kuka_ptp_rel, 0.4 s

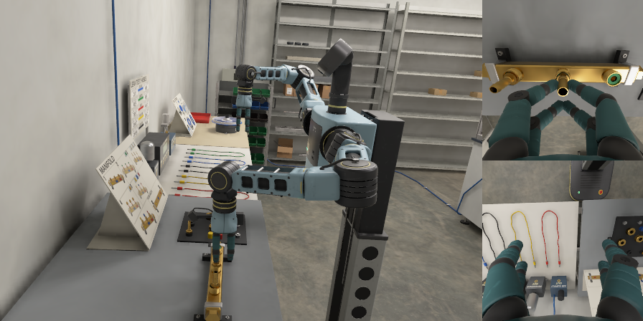R joints -3 119 23 120 -55 91 127, 363 -305 300, 0 0 -100, 0 100 0, 112, tips 19 -66 131, 19 66 131, -19 66 131, -19 -66 131. L joints 109 84 -116 110 -90 84 -63, 405 403 102, -3 -1 -100, 3 -100 1, 11, tips 19 14 131, 19 -13 131, -19 -4 131, -19 7 130. Torso joints 750. Base. Camera 396 1271 639, -2 -95 -30, -100 0 7

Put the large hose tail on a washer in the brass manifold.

R: PTP_REL {A1 -0.24, A2 0.20, A3 0.13, A4 -0.13, A5 0.09, A6 -0.11, A7 -0.03}
L: PTP_REL {A1 -0.67, A2 -0.26, A3 -0.24, A4 -0.45, A5 -0.20, A6 -0.85, A7 -0.19}
L: GRIP(0.0)
